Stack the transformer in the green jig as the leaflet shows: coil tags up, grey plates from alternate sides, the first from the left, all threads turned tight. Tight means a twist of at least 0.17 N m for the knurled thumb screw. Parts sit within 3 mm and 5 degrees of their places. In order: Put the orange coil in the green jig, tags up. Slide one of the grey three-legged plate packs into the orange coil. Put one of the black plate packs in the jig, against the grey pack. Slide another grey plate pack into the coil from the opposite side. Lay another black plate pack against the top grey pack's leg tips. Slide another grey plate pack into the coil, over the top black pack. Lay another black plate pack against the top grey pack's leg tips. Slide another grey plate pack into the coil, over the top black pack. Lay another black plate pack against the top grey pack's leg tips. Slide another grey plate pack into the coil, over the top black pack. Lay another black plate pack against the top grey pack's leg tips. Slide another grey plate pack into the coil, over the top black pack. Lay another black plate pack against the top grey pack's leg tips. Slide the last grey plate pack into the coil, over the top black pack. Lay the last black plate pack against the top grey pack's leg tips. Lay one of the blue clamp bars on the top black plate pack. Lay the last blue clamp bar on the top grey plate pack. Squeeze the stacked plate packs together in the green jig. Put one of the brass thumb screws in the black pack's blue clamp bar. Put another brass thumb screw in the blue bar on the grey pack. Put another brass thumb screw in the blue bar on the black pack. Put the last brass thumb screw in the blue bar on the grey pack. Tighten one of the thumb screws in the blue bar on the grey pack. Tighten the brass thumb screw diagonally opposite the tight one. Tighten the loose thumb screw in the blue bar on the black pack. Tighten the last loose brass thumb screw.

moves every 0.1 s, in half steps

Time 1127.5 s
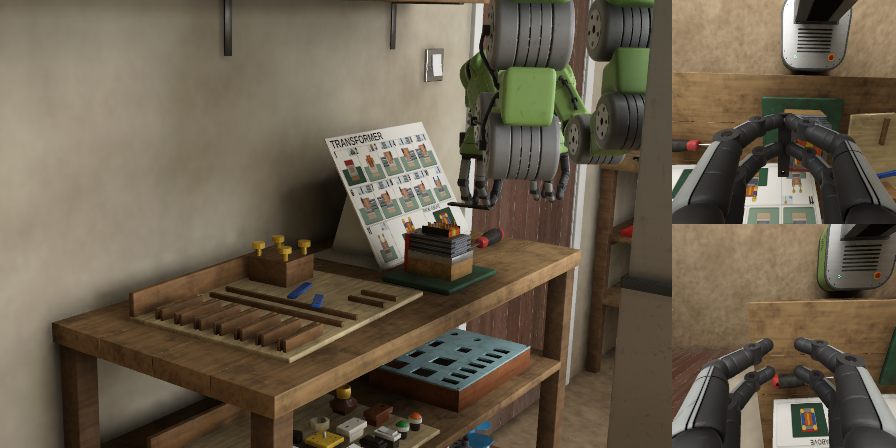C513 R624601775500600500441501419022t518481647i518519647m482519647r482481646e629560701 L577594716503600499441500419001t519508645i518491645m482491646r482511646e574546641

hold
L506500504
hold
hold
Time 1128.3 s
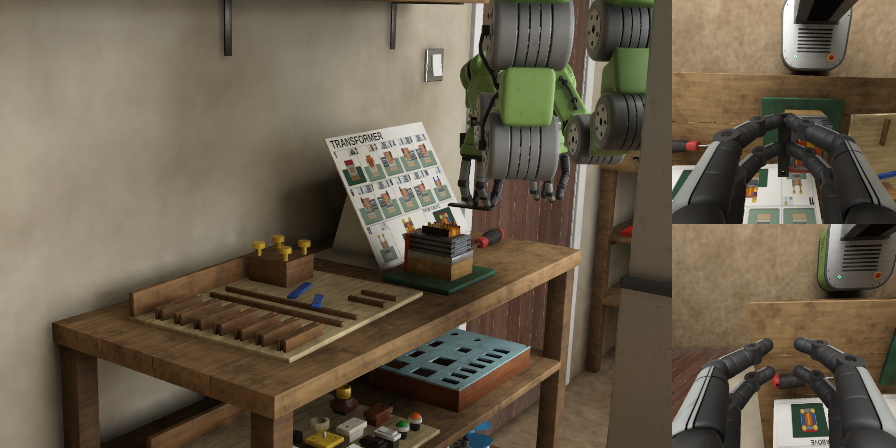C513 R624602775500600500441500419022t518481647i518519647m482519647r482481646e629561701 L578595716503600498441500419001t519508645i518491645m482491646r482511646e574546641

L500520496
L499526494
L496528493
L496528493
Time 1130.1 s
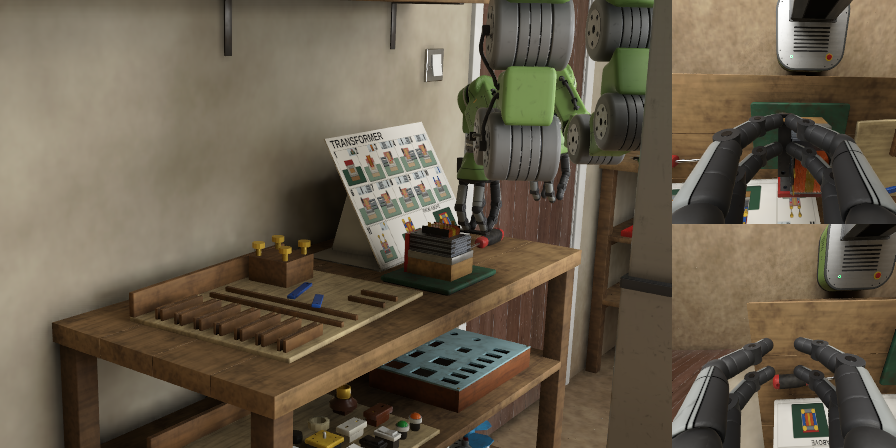C513 R625602775500600500441500419022t518481647i518519647m482519647r482481646e629561701 L576607714502600496440498420001t519508645i518491645m482491646r482511646e574552640

hold
L501500497
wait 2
Li500526484
Lt500489494i500519490m500520489r500479489
Lt500500499i500504498m500504497r500494497
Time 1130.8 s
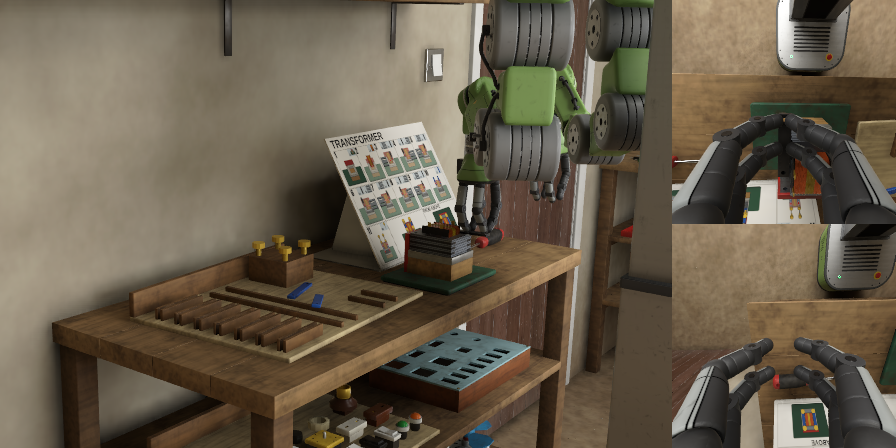C513 R625602775500600500441500419022t518481647i518519647m482519647r482481646e629561701 L576608714502600496440498420001t519508645i518491645m482491645r482511646e574553640

Lt500508501i500493501m500493500r500505500
Lt500510502i500490502m500491502r500507501
Li500490502m500490502r500508501
Lt500503501i500495501m500495501r500504501
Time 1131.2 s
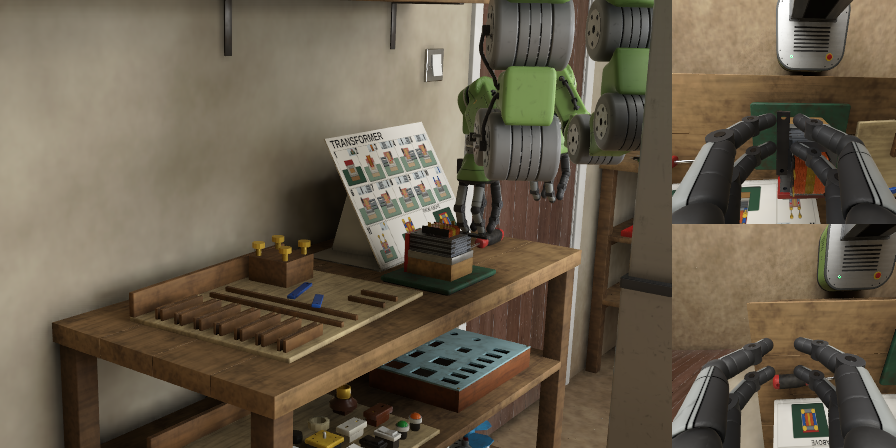C513 R625602775500600500441500419022t518481647i518519647m482519647r482481646e629561701 L576607714502600496440498420018t519517647i518483646m482484647r482516646e574553640

Li500499500m500499500
L500500496
hold
L504498494
L512496489
L519496484503500501500
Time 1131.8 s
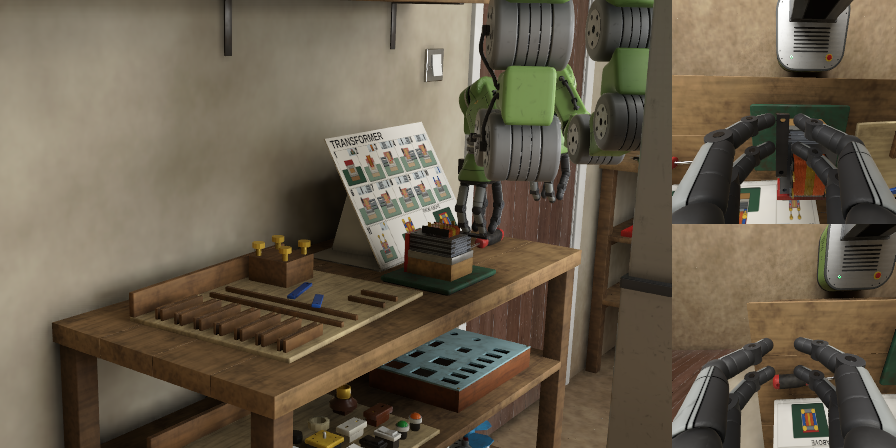C513 R625602775500600500441500419022t518481647i518519647m482519647r482481646e629561701 L578607713502600496440498420020t519518647i518482646m482482647r482518647e574553639

L526496476
L534498469503500501500
L534502469504500503500
L529506474
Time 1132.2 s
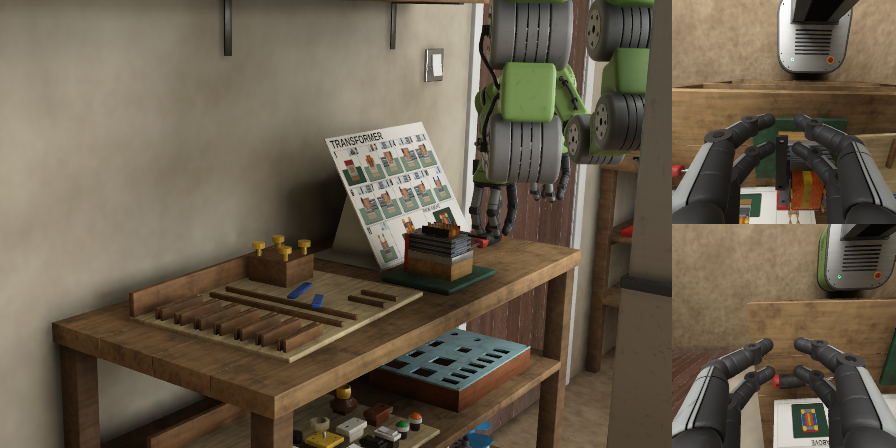C513 R625602775500600500441500419022t518481647i518519647m482519647r482481646e629561701 L583607709501600498440499420020t519518647i518482646m482482647r482518647e576554632

L521510480502500499500
L513512486502500499500
L505510493
L501506497
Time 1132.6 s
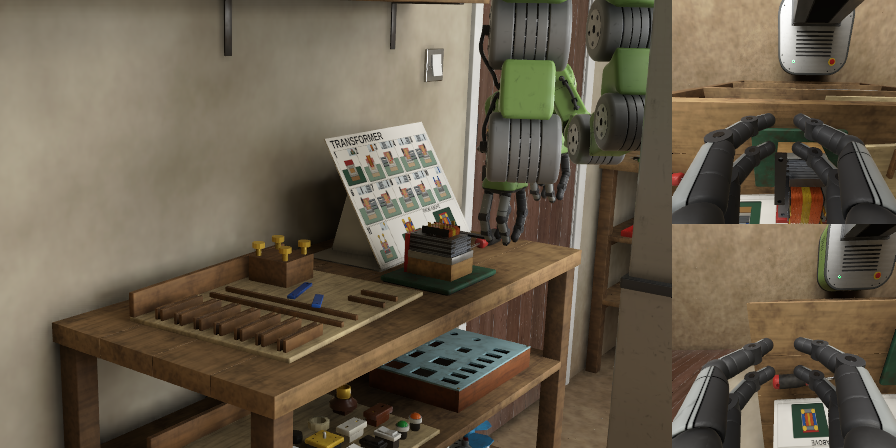C513 R625602775500600500441500419022t518481647i518519647m482519647r482481646e629561701 L587609705500600500440500420020t519518647i518482646m482482647r482518647e577556629

L501504497
hold
hold
hold
L499498498
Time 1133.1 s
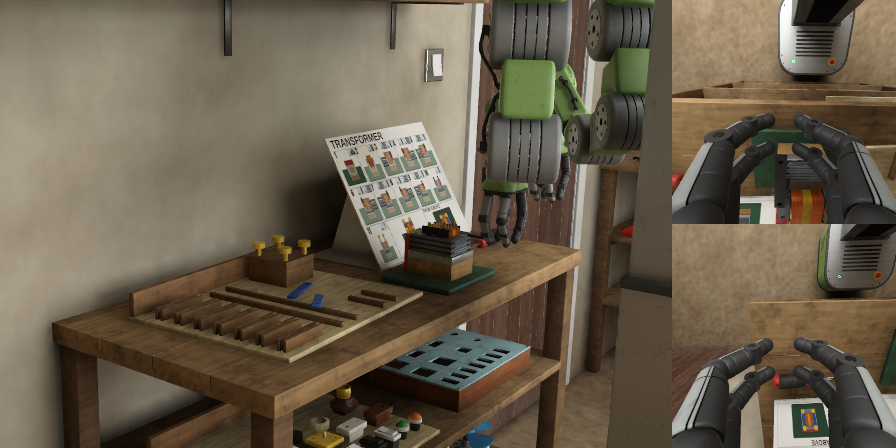C513 R625602775500600500441500419022t518481647i518519647m482519647r482481646e629561701 L587610705500600500440500420020t519518647i518482646m482482647r482518647e577556629

hold
hold
hold
Lt500494500i500505500m500505500r500494500
hold
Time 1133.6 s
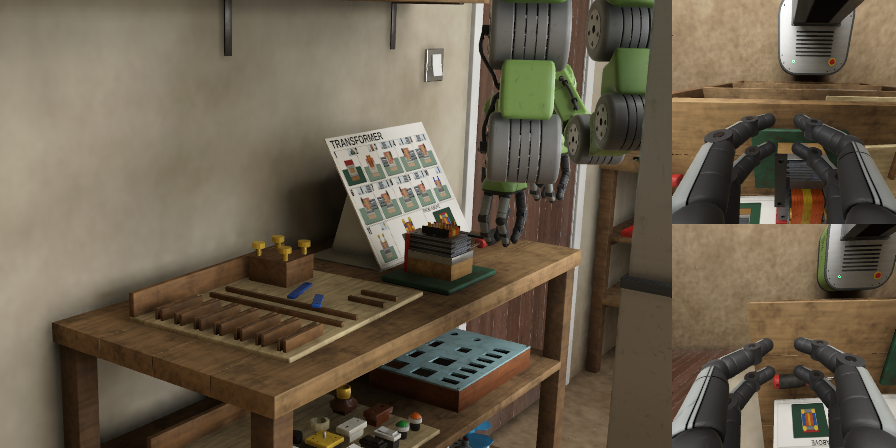C513 R625602775500600500441500419022t518481647i518519647m482519647r482481646e629561701 L587610705500600500440500420017t519516647i518483646m482483647r482517647e577556629

Lt500494500i500505500m500505500r500494500
Lt500494500i500505500m500505500r500494500
Lt500494500i500505500m500505500r500494500
Lt500494500i500505500m500505500r500494500
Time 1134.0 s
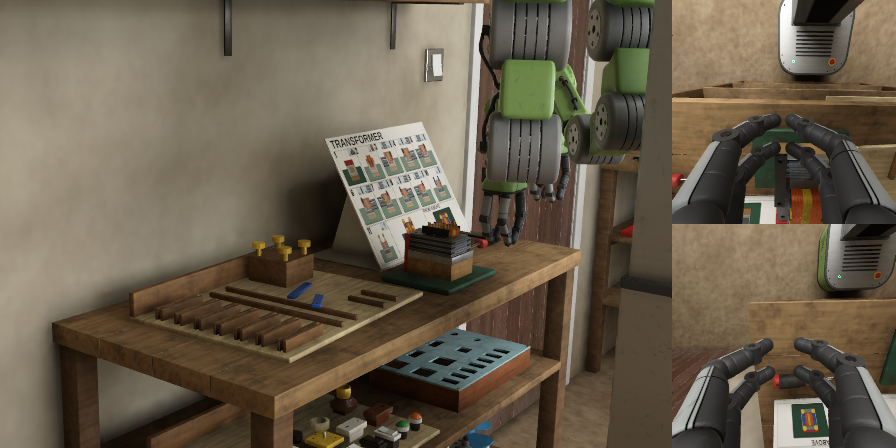C513 R625602775500600500441500419022t518481647i518519647m482519647r482481646e629561701 L587610705500600500440500420002t519508647i518490647m482490647r482509647e577556629

Li500505500m500505500r500495500
L500498500i500505500m500505500
L496498502t500493497i500509496m500509496r500490496
L495498503501500502500t500494497i500508496m500508496r500491496
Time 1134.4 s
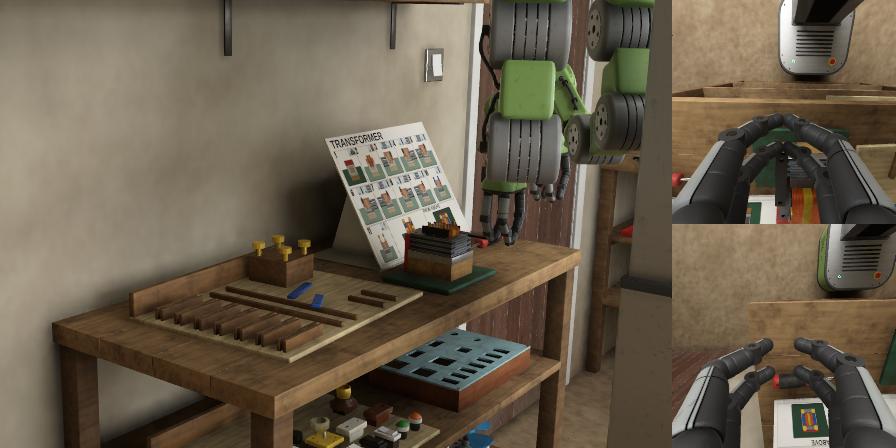C513 R625602775500600500441500419022t518481647i518519647m482519647r482481646e629561701 L587610706500600500440500420000t519505647i518493647m482493647r482506648e577556630

L493498504t500497498i500504498m500504498r500495497
L491498505t500496498i500505498m500505498r500494497
L491498505i500506498m500506498
L493498504r500493497
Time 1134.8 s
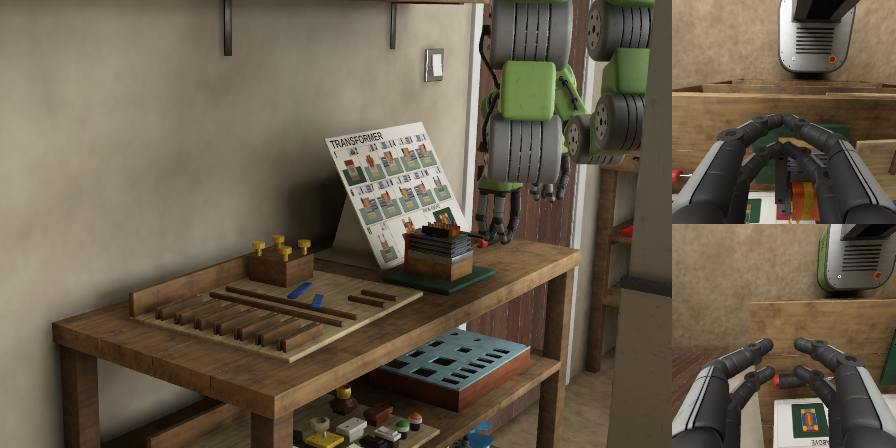C513 R625602775500600500441500419022t518481647i518519647m482519647r482481646e629561701 L585610707500600500440500420000t519505647i518493647m482493647r482505647e577556631

L493498504r500494497
L491498505
L491500505t500496498m500505497
L490500503i500505497
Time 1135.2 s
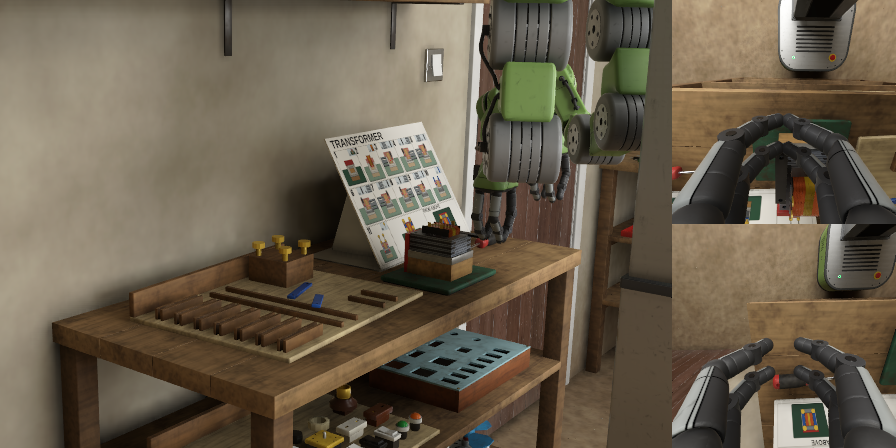C513 R625602775500600500441500419022t518481647i518519647m482519647r482481646e629561701 L583610709500600500440500420000t519505647i518493647m482493647r482505647e576556633

L490498503
L491498505t500497498i500505498m500505498
L491498505i500505498r500495498
L492498502
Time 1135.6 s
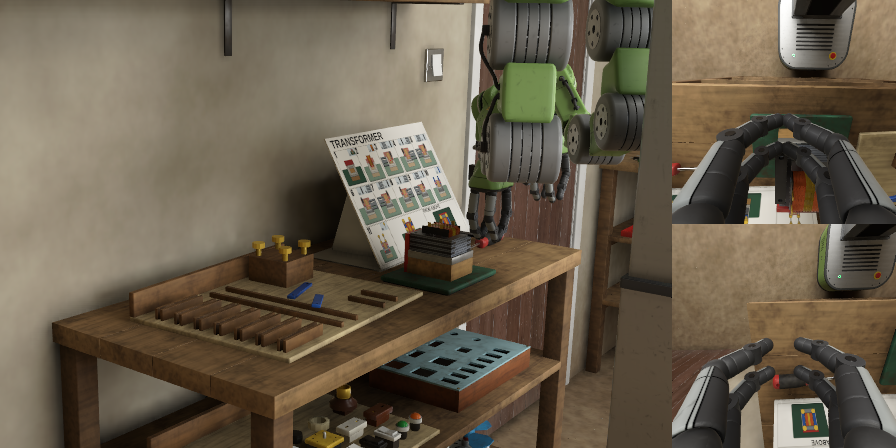C513 R625602775500600500441500419022t518481647i518519647m482519647r482481646e629561701 L581610710500600500440500420000t519505646i518493646m482493646r482505647e575556634

L492500502m500505498
L491500505
L491498505
L490498503i500504498
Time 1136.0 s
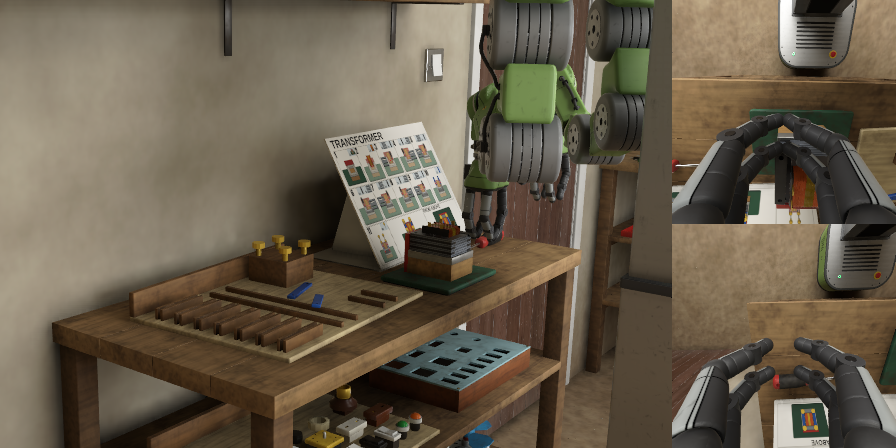C513 R625602775500600500441500419022t518481647i518519647m482519647r482481646e629561701 L579610712500600500440500420000t519505646i518493646m482493646r482505647e575555635

L492498502m500504498r500496498
L496498500
L497498499
Lt500497499
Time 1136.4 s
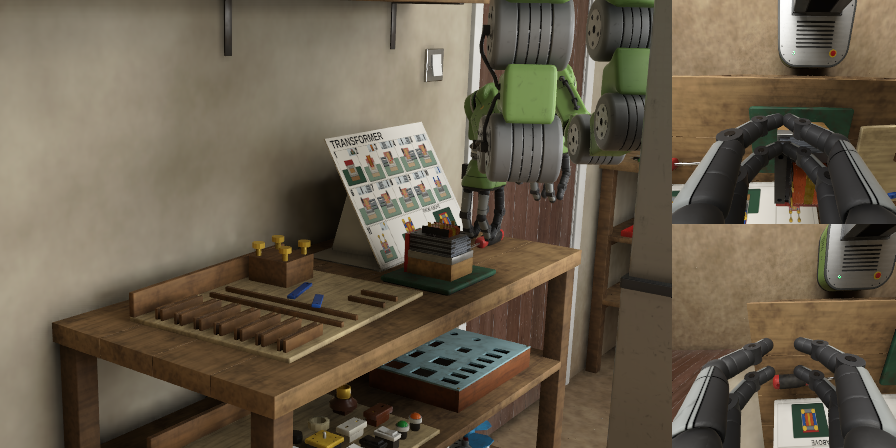C513 R625602775500600500441500419022t518481647i518519647m482519647r482481646e629561701 L578610712500600500440500420000t519505646i518492646m482493646r482505647e574555636

Lr500496498
hold
Lt500498498
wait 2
Lm500504498
Li500503499
L502496495t500501500i500499500m500500499r500501499
L507490492t500510500i500492500m500492500r500510500
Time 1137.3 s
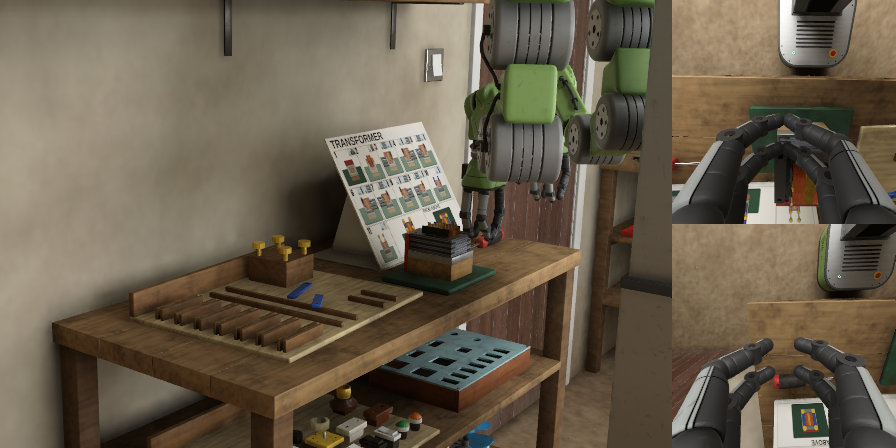C513 R625602775500600500441500419022t518481647i518519647m482519647r482481646e629561701 L578610712500600500440500420000t519506646i518492646m482492646r482506646e574555635

L512482485t500515501i500486501m500486501r500516501
L516474474t500513501m500487501r500515501
L504466464r500509500
L483464459500498500500t500502500m500497500r500503500e493496470
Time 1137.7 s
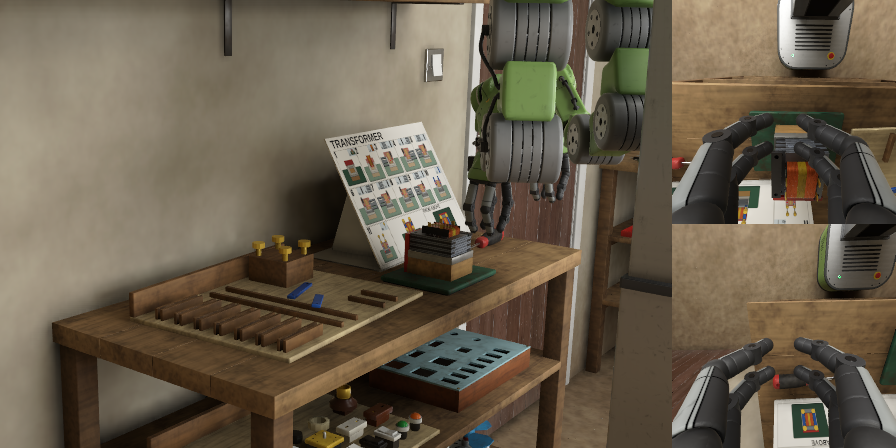C513 R625602775500600500441500419022t518481647i518519647m482519647r482481646e629561701 L580606709500600500440500420025t519521647i518480647m482480647r482520647e575553631

L453464457e484504470
Re501500502 L428468456t500499500m500501500r500499500e479510472
L412472460497502499500i500501500
L402476463498504501500
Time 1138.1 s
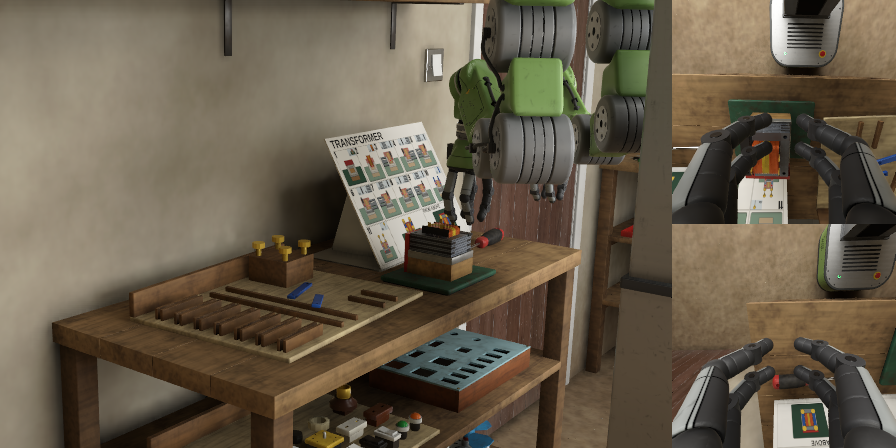C513 R625602775500600500441500419022t518481647i518519647m482519647r482481646e629561701 L566597699500600501440501420026t519521647i518479647m482479647r482521647e571555624

L400478463498512501500t500499500m500501500r500499500
L401482465498518501500
L399482466498526501500
L399484466498534501500
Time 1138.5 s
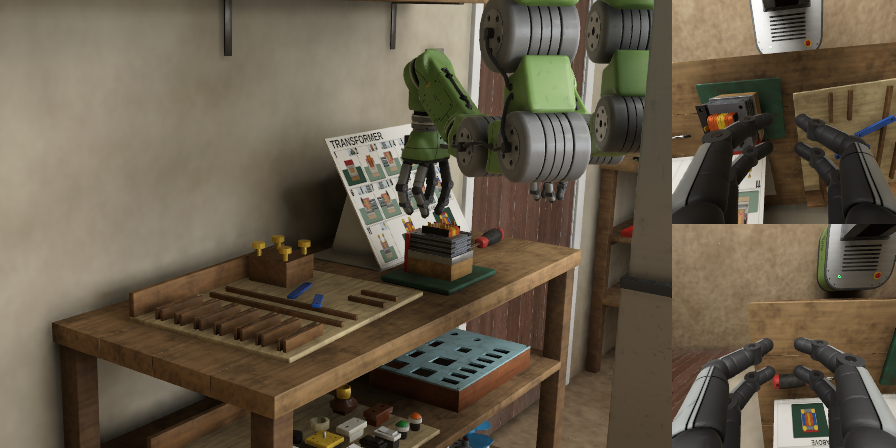C513 R625602775500600500441500419022t518481647i518519647m482519647r482481646e629561701 L544593692500600500430500429024t519520647i518480647m482480647r482520647e565554621

L399486466501540502500
L399488466501544502500
L399494469499544503500
L399500469498542501500
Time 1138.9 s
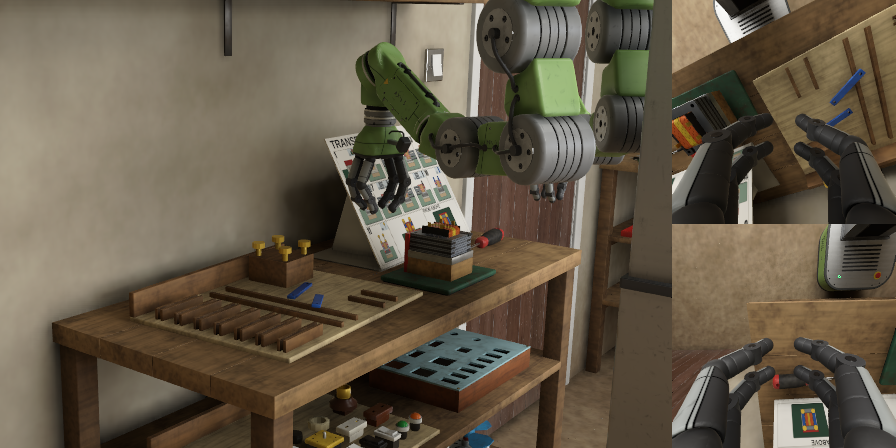C513 R625602775500600500441500419022t518481647i518519647m482519647r482481646e629561701 L524591686501600501413501451024t519520647i518480647m482480647r482520647e558554622

Re500498500 L400510468500542500500e459506508
L405520468501544502500
L412536469501544502500e465512502
Re500496500 L418550472501544502500e467514501
